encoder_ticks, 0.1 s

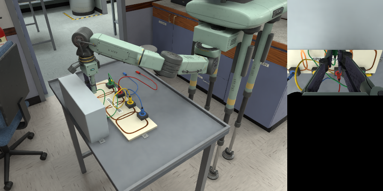R joints -12 110 81 59 77 108 -43, 803 -208 961, -1 0 -100, -14 -99 0, 12. Torso joints 545. Base. Camera 1191 581 1531, -54 -61 -59, -74 67 -2
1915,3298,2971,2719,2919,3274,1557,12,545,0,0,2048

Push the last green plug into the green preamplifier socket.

1922,3297,2977,2702,2934,3259,1572,0,546,0,0,2048
